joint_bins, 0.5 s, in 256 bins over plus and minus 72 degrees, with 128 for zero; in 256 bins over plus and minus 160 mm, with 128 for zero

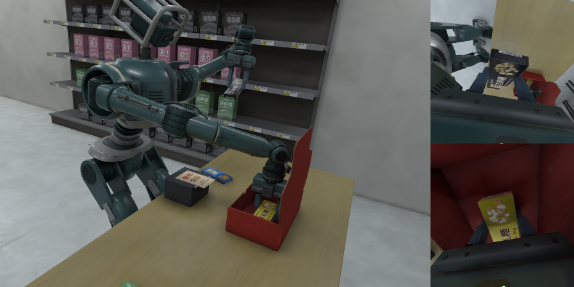R joints 86 7 -108 44 -80 75 -54, 606 -94 21, 1 -2 -100, 100 1 1, 55. L joints 137 64 -97 118 -49 100 -28, 314 228 352, 1 -21 -98, 100 2 1, 53. Torso joints 316. Base. Camera 800 -907 534, -42 84 -34, 88 47 9

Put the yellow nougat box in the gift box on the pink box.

138 135 130 141 131 134 132 121 128 128 128 128 128 128 128 103 129 128 128 128
